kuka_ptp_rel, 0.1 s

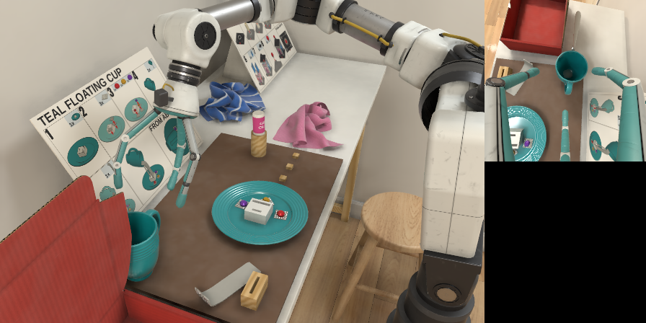R joints 112 22 -97 92 -67 59 -94, 534 168 169, 3 50 -86, 94 -31 -15, 125, tips 0 -67 199, 60 35 200, -60 35 200. Torso joints 245. Base. Camera 106 698 689, 35 -74 -57, -90 -43 0

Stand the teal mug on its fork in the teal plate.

PTP_REL {A1 -1.91, A2 -0.89, A3 0.51, A4 -1.59, A5 0.09, A6 -0.67, A7 -3.46}
GRIP(118.7)
SET_thumb({thumb_x 0.0, thumb_y 1.7, thumb_z -0.1})
SET_index({index_x -2.1, index_y -1.2, index_z 0.0})
SET_middle({middle_x 2.3, middle_y -1.2, middle_z 0.0})
